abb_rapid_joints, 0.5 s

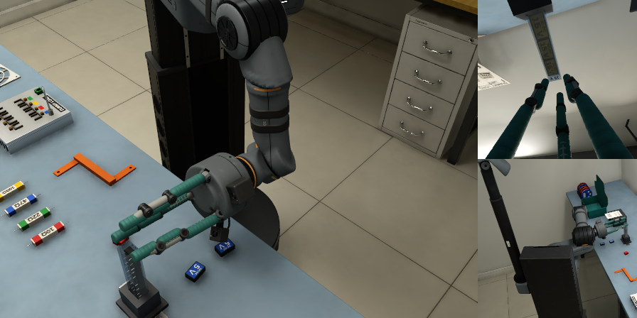R joints 65 -74 90 82 -141 119 103, 571 -359 169, 32 -94 14, 85 22 -48, 39. Torso joints 863. Base. Camera 1013 -406 705, -66 32 -68, 44 90 0
MoveAbsJ [64.5,-74.3,90.2,82.2,-140.8,119.3,103.2], vmax, fine, tool0;
g_MoveTo 38.6;
Set_torso [862.6];
Set_base [0.0,0.0,0.0];

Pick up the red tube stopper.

MoveAbsJ [64.4,-75.6,87.4,83.2,-134.8,115.4,105.6], vmax, fine, tool0;
g_MoveTo 45.9;
